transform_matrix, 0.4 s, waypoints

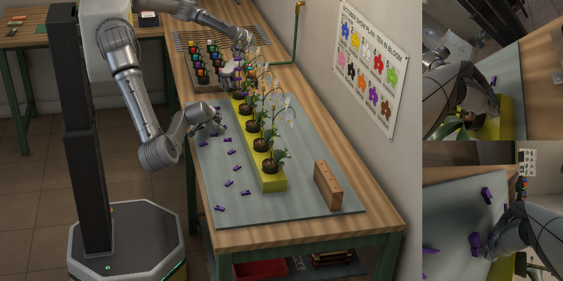R 452 -70 19, 70 12 -71, -17 99 0, 0, tips 18 43 121, 19 65 123, 7 47 75, -11 43 67. L 526 148 64, 11 -17 -98, 87 50 1, 0, tips 19 -46 120, 20 -55 121, 7 -49 68, -11 -47 60. Base. Camera 133 -1901 1163, 12 83 -54, 99 -16 -2
right matrix: -0.698 -0.172 0.696 0.452 -0.121 0.985 0.122 -0.070 -0.706 0.001 -0.708 0.019; gripper: 0.000; thumb: 0.018 0.043 0.121; index: 0.019 0.065 0.123; middle: 0.007 0.047 0.075; ring: -0.011 0.043 0.067
left matrix: -0.488 0.866 0.110 0.526 0.848 0.500 -0.174 0.148 -0.206 0.008 -0.979 0.064; gripper: 0.000; thumb: 0.019 -0.046 0.120; index: 0.020 -0.055 0.121; middle: 0.007 -0.049 0.068; ring: -0.011 -0.047 0.060
base: 0.000 0.000 0.000

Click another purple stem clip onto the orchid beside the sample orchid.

right matrix: -0.699 -0.170 0.695 0.459 -0.121 0.985 0.120 -0.064 -0.705 -0.001 -0.709 0.074; thumb: 0.019 0.057 0.115; index: 0.021 0.051 0.116; middle: 0.007 0.047 0.070; ring: -0.011 0.045 0.062
left matrix: -0.496 0.863 0.099 0.528 0.844 0.506 -0.179 0.150 -0.205 -0.005 -0.979 0.055; thumb: 0.022 -0.073 0.107; index: 0.026 -0.031 0.105; middle: 0.007 -0.048 0.068
